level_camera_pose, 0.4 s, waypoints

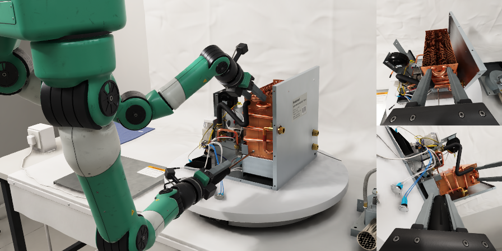R 71 510 1171, 62 0 79, 35 -90 -27, 29. L 176 327 1270, 50 58 64, 79 0 -62, 39. Base. Camera 689, -2 30 95, 100 6 0
R518628543562500579535410473029 L544582568550558564579500438039 B500500500

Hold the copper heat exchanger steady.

R518627543562500579535410472019 L544582568550558564579500438054
